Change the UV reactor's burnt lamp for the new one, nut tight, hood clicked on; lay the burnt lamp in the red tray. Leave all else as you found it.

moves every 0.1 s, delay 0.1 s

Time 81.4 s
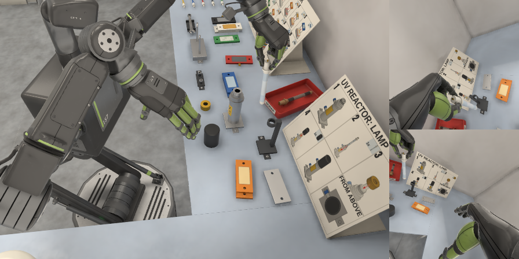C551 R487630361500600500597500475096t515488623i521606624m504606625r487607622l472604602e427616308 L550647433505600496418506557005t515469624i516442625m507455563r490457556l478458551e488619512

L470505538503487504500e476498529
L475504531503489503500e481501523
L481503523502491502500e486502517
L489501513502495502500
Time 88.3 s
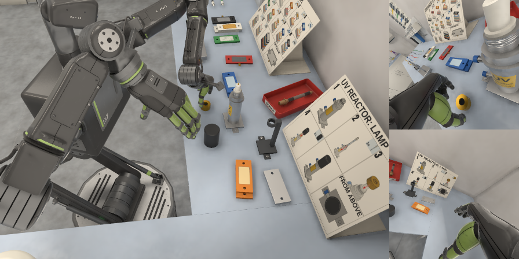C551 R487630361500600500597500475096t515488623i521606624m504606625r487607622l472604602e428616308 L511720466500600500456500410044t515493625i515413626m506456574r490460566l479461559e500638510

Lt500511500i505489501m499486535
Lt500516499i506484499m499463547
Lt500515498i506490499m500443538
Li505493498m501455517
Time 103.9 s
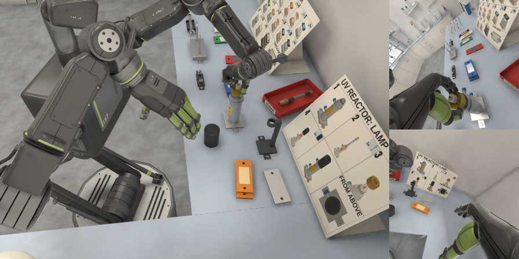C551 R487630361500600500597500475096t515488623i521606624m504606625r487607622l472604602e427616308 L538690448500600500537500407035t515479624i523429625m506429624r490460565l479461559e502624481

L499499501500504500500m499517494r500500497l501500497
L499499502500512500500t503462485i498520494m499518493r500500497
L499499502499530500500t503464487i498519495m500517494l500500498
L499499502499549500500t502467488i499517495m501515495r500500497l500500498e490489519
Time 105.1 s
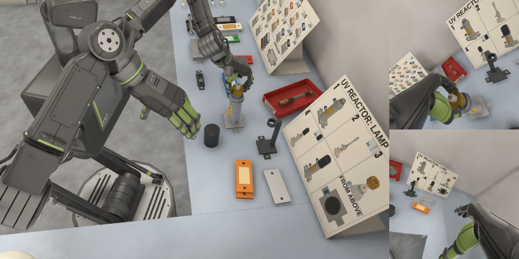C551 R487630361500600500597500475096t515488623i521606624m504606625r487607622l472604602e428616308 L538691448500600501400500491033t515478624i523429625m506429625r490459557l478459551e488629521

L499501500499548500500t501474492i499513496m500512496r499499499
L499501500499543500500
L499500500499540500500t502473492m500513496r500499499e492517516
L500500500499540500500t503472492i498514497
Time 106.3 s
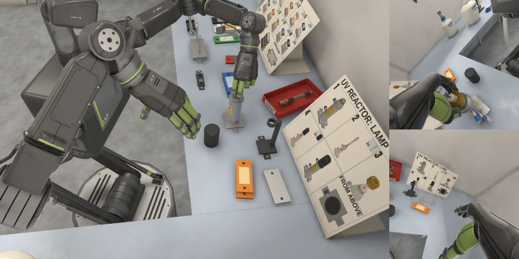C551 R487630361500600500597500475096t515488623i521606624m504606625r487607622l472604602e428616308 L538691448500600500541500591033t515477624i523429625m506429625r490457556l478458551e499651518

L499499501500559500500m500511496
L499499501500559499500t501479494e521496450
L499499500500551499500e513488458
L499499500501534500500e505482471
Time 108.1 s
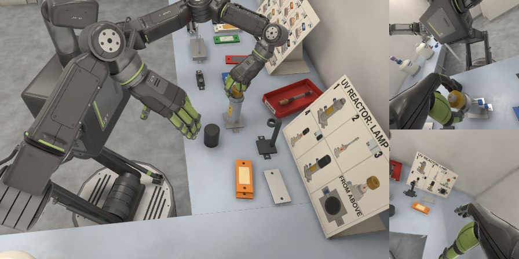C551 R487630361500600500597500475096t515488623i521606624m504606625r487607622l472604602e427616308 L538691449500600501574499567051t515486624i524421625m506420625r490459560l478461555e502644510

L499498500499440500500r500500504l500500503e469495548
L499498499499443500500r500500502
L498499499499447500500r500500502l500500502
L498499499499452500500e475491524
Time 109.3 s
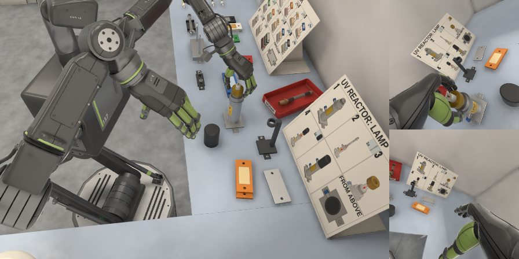C551 R487630361500600500597500475096t515488623i521606624m504606625r487607622l472604602e428616308 L538691449500600500405500533050t515486624i524421625m506420625r490460566l478461559e486636528

L500499500500447500500
L499499499501444501500
L499498499501442501500e523478447
L499499500501440501500e519480446
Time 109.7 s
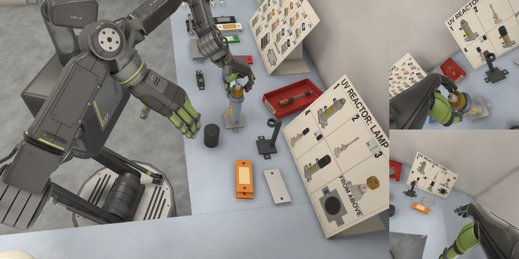C551 R487630361500600500597500475096t515488623i521606624m504606625r487607622l472604602e428616308 L538691448500600499412500453050t515486624i524421625m506420625r490460566l478461559e496630511

L499498501501440501500
L498499501501440502500e511489450
L498499500501440502500e505485451
L499497500501441501500e505493460
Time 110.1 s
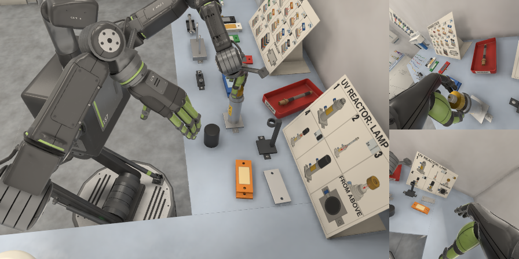C551 R487630361499600500597500475096t515488623i521606624m504606625r487607622l472604602e428616308 L538691449500600500483500402050t515486624i524421625m506420625r490460566l478461559e501624490

L499498500501449501500e503498470
L499500501500466501500
L499498501500482500500e500499491
hold
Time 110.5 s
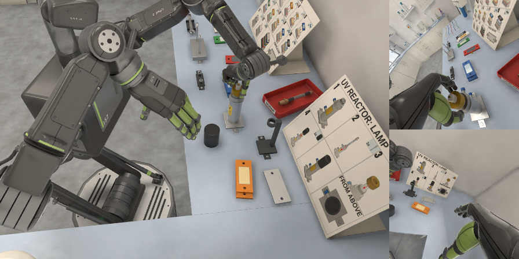C551 R487630361500600500597500475096t515488623i521606624m504606625r487607622l472604602e427616308 L538691449500600500537500407050t515486624i524421625m506420625r490460566l478461559e502624481

hold
hold
hold
Lt500489500i500511500m500510500
Lt501492499i500504499m500504499
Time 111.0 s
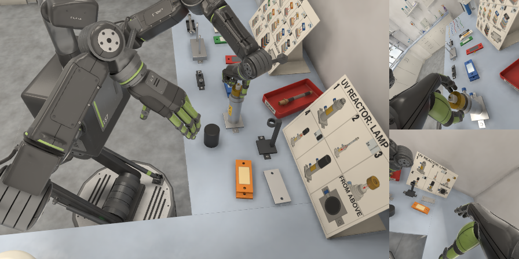C551 R487630361500600500597500475096t515488623i521606624m504606625r487607622l472604602e427616308 L538691449500600500537500407047t515484624i524423625m506422625r490460566l478461559e502623481

Lt500497500i500503500m500503500
Lt500502500i500505500m500505500
L499499501i500504500m500504500
Lt500501500i500505500m500505500
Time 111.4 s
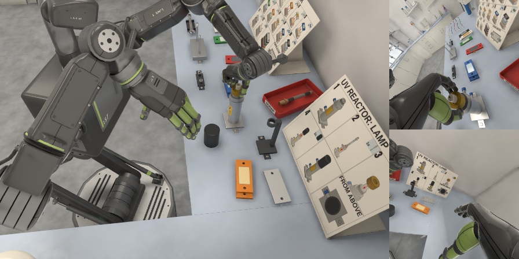C551 R487630361500600500597500475096t515488623i521606624m504606625r487607622l472604602e427616308 L538691449500600500537500407038t515482624i524429625m506429625r490460566l478461559e502623481

Lt501492499i500503499m500503499
Lt502476495i499510498m500510497r500499498l501500498
Lt504462488i498517495m499516494r500500497
Lt504461486i498519494m499518493l501500497
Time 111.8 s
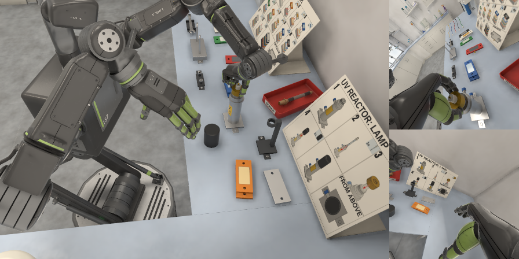C551 R487630361500600500597500475096t515488623i521606624m504606625r487607622l472604602e427616308 L538691448500600500537500407033t515479624i524430625m506430625r490460564l479460558e502623481

L499499501500502500500i497521494m499519493r500500497
L499499501500506500500t503466488i497520494m500518493r500500497l501500498
L499499501499518500500t502469490i497518495m500516494r500500497l500500498
L499500501499538500500t501473492i499514496m501513496r500500497l500500498
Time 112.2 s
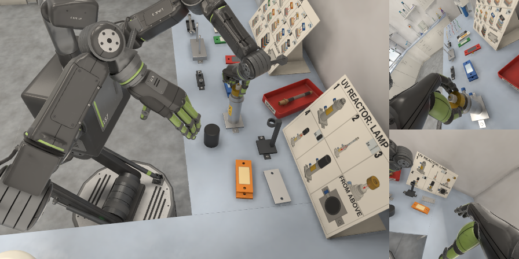C551 R487630361500600500597500475096t515488623i521606624m504606625r487607622l472604602e427616308 L538691448500600500525500403033t516478624i523431625m505431625r490460561l479460555e501623482

L499500501500553499500t500477494i499512497m501510497l500500498e490488523
L499500501500558499500t500481495i499510497m501509497r500499497l500499498
L499501501499559499500t500483496i498509498m500508497l500499498e487495538
L499501500499559500500t500485497m500507498
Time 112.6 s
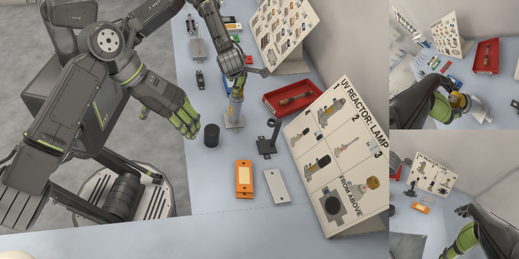C551 R487630361500600500597500475096t515488623i521606624m504606625r487607622l472604602e427616308 L538691449500600500445500417034t515479624i524431625m506430625r490459558l479460553e496619495

L499501500499558500500t500483496i499510498m500509497r499499499l500499499e489518554
L499501500499558500500t500478495i499513497m500511497l500499499
L498501500499558499500t501477494m499512496r500499499
L498501500499554499500t501476494i498513497r500499499e480526547
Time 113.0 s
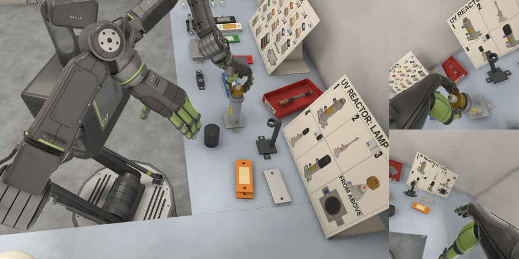C551 R487630361500600500597500475096t515488623i521606624m504606625r487607622l472604602e428616308 L538691448500600500401500490033t514479624i525431625m506430625r490459557l478458551e490628518

L498501500499550500500t502477494
L498501500499546500500
L499501500499542500500
L499501501499540500500t502479495r500499499
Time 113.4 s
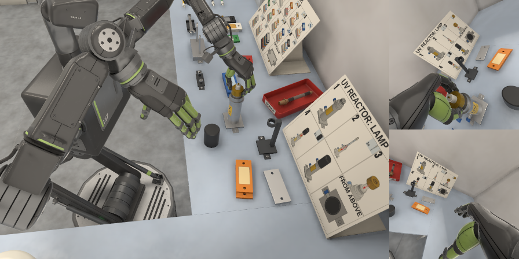C551 R487630361500600500597500475096t515488623i521606624m504606625r487607622l472604602e428616308 L538691448500600501418500557033t514478624i524431625m505430625r490458556l478458551e484638531

L499501501499539500500e501521507
L500500501500540500500e508526502
L500500501500541501500e514529496
L500500501500545501500t501479495i498512497m501511497
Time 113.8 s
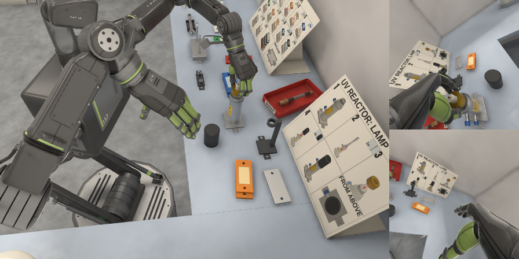C551 R487630361500600500597500475096t515488623i521606624m504606625r487607622l472604602e427616308 L538691448501600501465499594033t515479624i524431626m505430625r490457556l478458551e487648532

L499500502499548501500
L500500502499552501500
L500500501500556501500t501481495m500511496
L500500501500558500500e530501455
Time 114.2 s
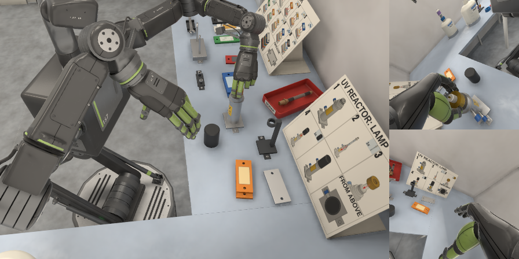C551 R487630361500600500597500475096t515488623i521606624m504606625r487607622l472604602e427616308 L538691448501600500541499591033t515478624i524430626m507429626r490457556l478458551e498652520

L500500501500559500500t501482496
L500500501500557501500e523498450
L500499502501554501500e517492453
L499499501501542500500t501481495e509484465
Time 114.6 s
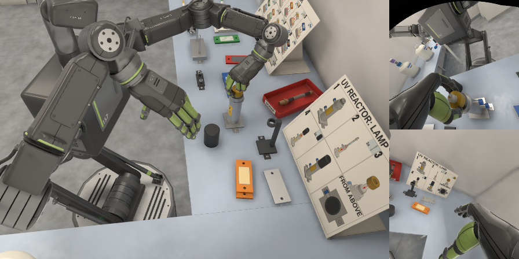C551 R487630361500600500597500475096t515488623i521606624m504606625r487607622l472604602e428616308 L538691448500600499596500529033t515478624i524430626m507429625r490457556l478458551e507651500

L499499501501527500500e503480477
L500499501501513500500
Lt501480495
L500499501500501500500i498513496
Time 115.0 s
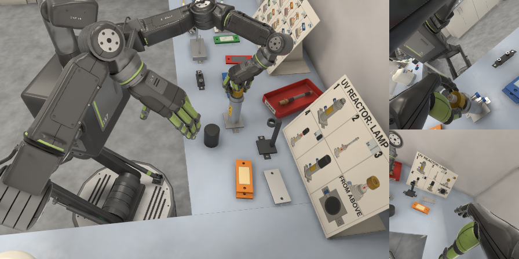C551 R487630361500600500597500475096t515488623i521606624m504606625r487607622l472604602e428616308 L538691448500600500600500504033t515478624i524430626m507430625r490457556l478458551e508646494

hold
Lt501482496i498512497
Lt500492499i499505499m500505499
Lt500501500i500499500m500499500
L500499501500498501500t500503500i500497500m500497500
L499499501500495501500t500504500i500496500m500496500
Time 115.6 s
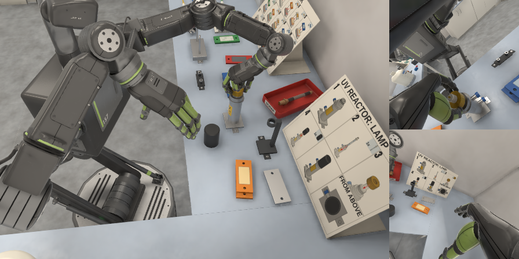C551 R487630361500600500597500475096t515488623i521606624m504606625r487607622l472604602e428616308 L538691448500600500600500504037t514480624i524428626m506427626r490457556l478458551e508646494

L499500501501479500500t500508500i500491500m500492500r500501502l500501501e495497514
L499499501501457500500t500505500r500502506l500501503
L499498501500444500500i500495500m500496500r500501505l500501503e484499544
L499499501499440500500i499500500r500501503l501501506
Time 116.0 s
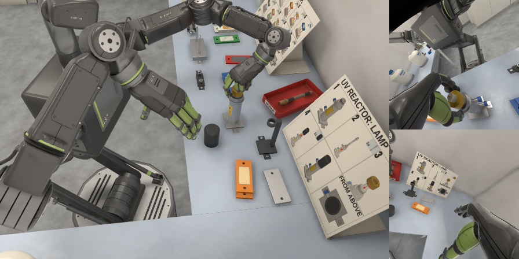C551 R487630361500600500597500475096t515488623i521606624m504606625r487607622l472604602e427616308 L538692448501600501584499555051t514486624i524420626m506420626r490459560l478459553e504645506

L498499500499440501500t501500500r500500502l500500504e472498550
L498499499499441501500i500501500r500500502
L499498499499444501500r500500502l500500502
L499498499499449500500r500500502e472492530
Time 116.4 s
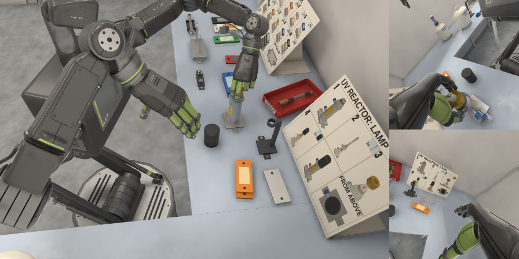C551 R487630361500600500597500475096t515488623i521606624m504606625r487607622l472604602e427616308 L538692449500600501512499599050t515486624i524421626m506420626r490459563l478460558e492644525

L499499499500453500500r500500502
L498499499499457500500r500500502
L498499499499461500500r500500502l501501501e486486507
L499499499500462500500
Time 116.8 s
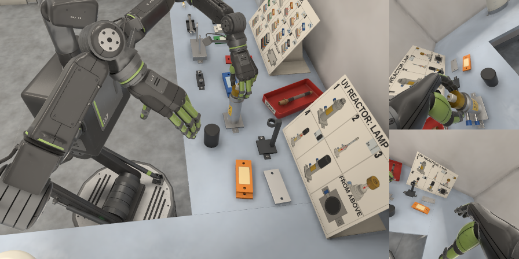C551 R487630361499600500597500475096t515488623i521606624m504606625r487607622l472604602e428616308 L538692449500600500448500586050t515486624i524421626m506420626r490459565l478460559e483639532

L499499499500462501500r500501501e497486496
L499499499500462501500e504497495
L499499500501461500500e511505492
L500499501501456500500e519508485
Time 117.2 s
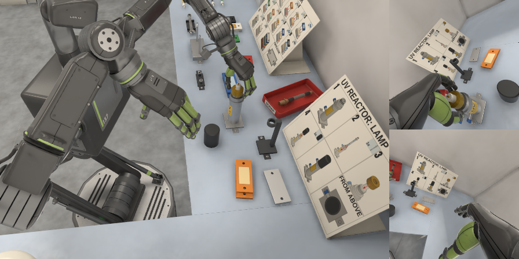C551 R487630361500600500597500475096t515488623i521606624m504606625r487607622l472604602e428616308 L538692448500600500410500544050t515486624i524421626m506420626r490460566l479461560e484636530

L500499501500451500500e524501474
L500499500501446501500
L500498499501443501500
L499498499501441501500e522477446
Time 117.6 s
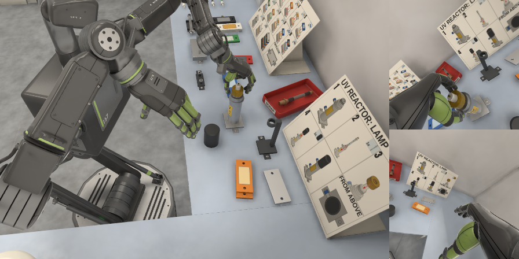C551 R487630361500600500597500475096t515488623i521606624m504606625r487607622l472604602e428616308 L538692449500600499406500467050t515486624i524421626m507420626r490460566l479461560e495633515

L499499500501440501500
L499498501502440501500e513483447
L498499500501440502500e507481448
L498498500501440501500e504486455
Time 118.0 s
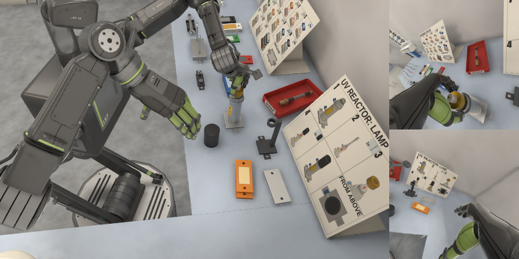C551 R487630361499600500597500475096t515488623i521606624m504606625r487607622l472604602e428616308 L538691449500600499467500405050t515486624i524421626m507420626r490460566l479461560e501625493

L498498500501441501500e503493462
L499498501501454501500
L500498501500472500500
L499499501500487500500
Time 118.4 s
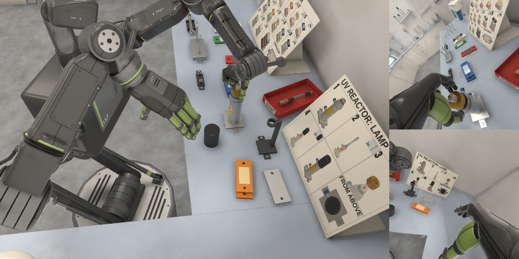C551 R487630361500600500597500475096t515488623i521606624m504606625r487607622l472604602e427616308 L538691448500600500534500406050t515486624i524421626m506420626r490460566l479461560e502625482

L499499501500496500500
hold
hold
Lt500498500i500503500m500503500
Lt500491500i500509500m500509500
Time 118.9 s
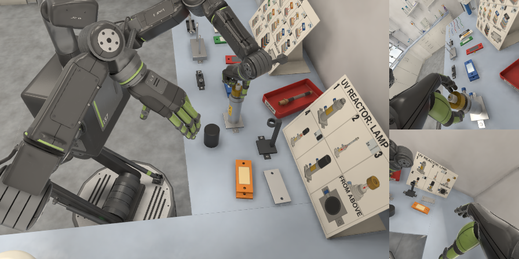C551 R487630361500600500597500475096t515488623i521606624m504606625r487607622l472604602e427616308 L538691448500600500538500407050t515486624i524421626m506421626r490460566l479461560e503625482

Lt501488498i499506499m500506498r500500499l500500499
Lt500494500i500506500m500506500r500499500l500499500
Lt500502500i500505500m500505500l500499500
Lt501487498i499508499m500507499r500500499l500500499
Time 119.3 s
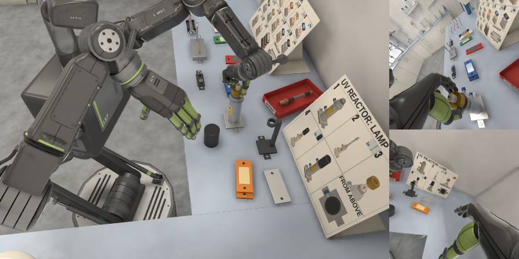C551 R487630361500600500597500475096t515488623i521606624m504606625r487607622l472604602e427616308 L538691448500600500537500407037t515480624i524429626m506428625r490459566l479460559e503625482

Lt502471491i498514496m499513495r500500497l500500497
Lt504460485i498517494m499516493
Lt503463487i498516495r500500497l501500497
L498499501500503500500i498518495m500517494r500500497l501499498
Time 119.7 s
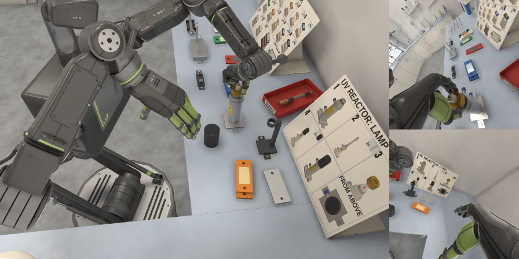C551 R487630361500600500597500475096t515488623i521606624m504606625r487607622l472604602e427616308 L538691448500600500537500407033t516478624i524430625m506430625r490460563l479460557e503625482

L498499501500508500500t503466488i498517495m500516494l501499498
L499500501499524500500t502469490i498516496m500514495r500500497l500500498e495492506
L499500501499544500500t501472492i498513497m499512496l500500498
L499500501499556499500t501475493i499512497m500511496r500499497l500500498
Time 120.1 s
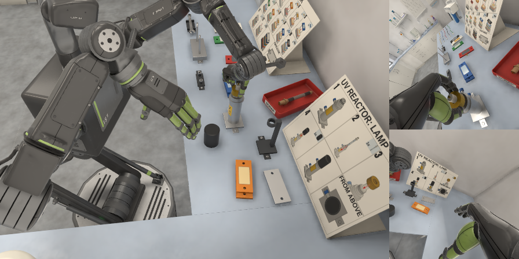C551 R487630361500600500597500475096t515488623i521606624m504606625r487607622l472604602e427616308 L538691448500600500501500400033t516478624i523430625m506430625r491460559l479460554e501622485

L499501501500558499500t500477494i499511497m500510497l500499498e488492532
L499501501500559500500t500479495i499510498m500509498l500499498
L499501500500559500500t500480495r499499498e485502546
L499501500499559500500t500479495m500509497l500499499
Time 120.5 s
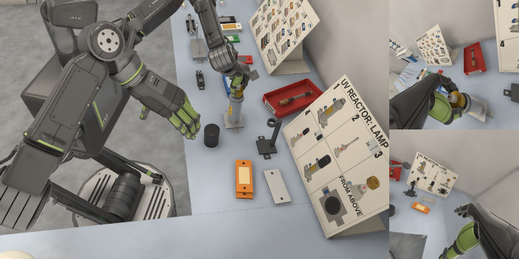C551 R487630361500600500597500475096t515488623i521606624m504606625r487607622l472604602e427616308 L538691448500600500424500435034t516478624i524430625m506430625r490459557l478459552e495620502

L498502500499559500500t500478495m500510497r499499499e481518556
L498502500499557499500t500477494i499512497m500511496r500499499
L498502500499553499500e481527546
L499502500499549500500
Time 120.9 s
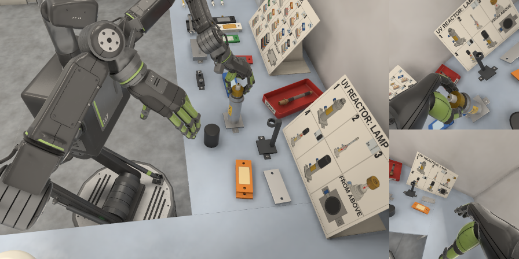C551 R487630361500600500597500475096t515488623i521606624m504606625r487607622l472604602e428616308 L538691448500600501401500514033t516478624i524430625m506429625r490457556l478458551e487629523

L499501500499545500500
L499501501499542500500
L499501501499540500500e498525513
L500501500499540500500e505531508
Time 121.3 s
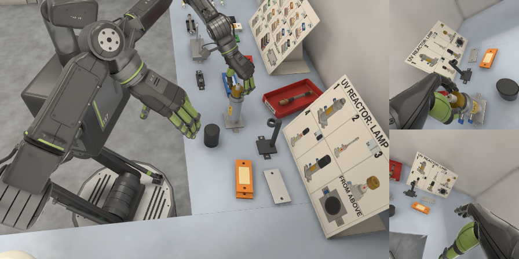C551 R487630361500600500597500475096t515488623i521606624m504606625r487607622l472604602e428616308 L538692448500600501430500571033t515478624i524430625m506429625r490457556l478458551e483640532

L500501501499540500500e510533502
L500501501499542500500
L500500501500545500500
L500500501500548500500
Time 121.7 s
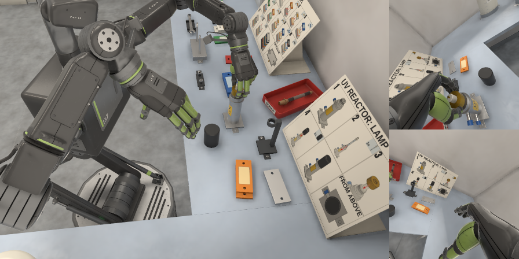C551 R487630361500600500597500475096t515488623i521606624m504606625r487607622l472604602e427616308 L538692448501600501486499599033t515478624i524430625m506429625r490457556l478458551e489649530

L500500501500552501500
L500500501500557501500e530501460
L500500501499559500500
L500500501499559500500
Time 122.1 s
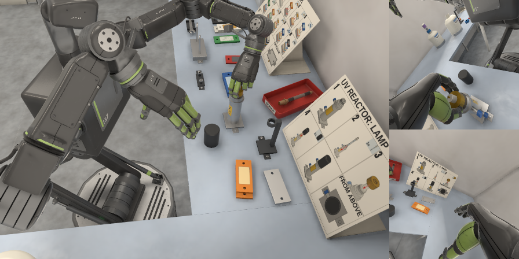C551 R487630361500600500597500475096t515488623i521606624m504606625r487607622l472604602e428616308 L538692448501600500563499577033t518477624i524429625m506429625r490457556l478458551e501651514

L499500501500559501500t498477494i498514497m500512496e523499449
L499500501501555500500e517492453
L499500501501540500500t493478493i498514496e509486466
L499499501501523500500t490479493e503483479
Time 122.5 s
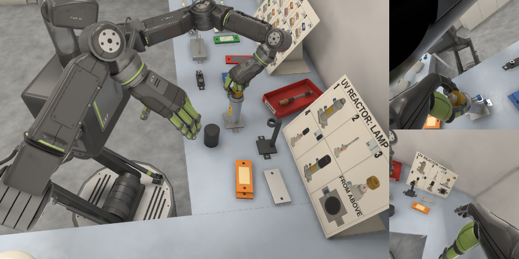C551 R487630361500600500597500475096t515488623i521606624m504606625r487607622l472604602e428616308 L538692448500600500599500513030t524476624i524430626m505430625r490457556l478458551e508648497

L499499501500511500500t487480494
L500499500t486481494i499512497
Lt485480494
hold
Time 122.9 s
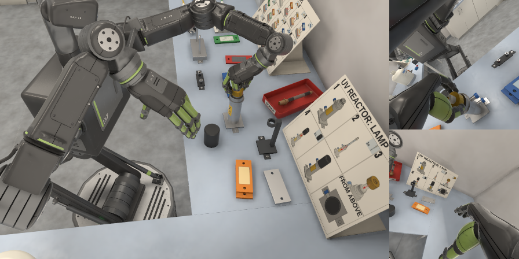C551 R487630361500600500597500475096t515488623i521606624m504606625r487607622l472604602e428616308 L538692449500600500600500504030t522475624i524432625m505429625r490457556l478458551e508646495

Lt491487496i499507498m501509497
Lt498496499i500502499m500503499
Lt501501500i500498500m500499500
Lt500504500i500496500m500497500
L499499497500500500500t498506500i500494500m500495500r500500501
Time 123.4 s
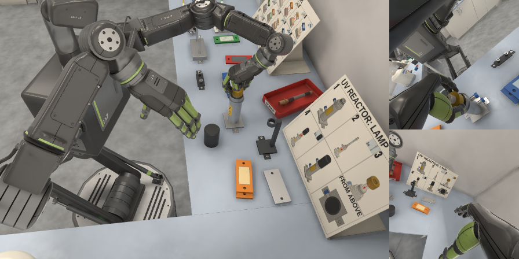C551 R487630361500600500597500475096t515488623i521606624m504606625r487607622l472604602e428616308 L538692449500600500600500503034t524477624i524429625m506427625r490457556l478458551e508646495

L499499498t495520500i500481500m500482499r500503503l500500503
Lt493520500i499478500m500483500r500502506l501502505
Lt494515500i500486500m501488500r500501504l501503505
Lt496505500i500496500r500500503l501502504
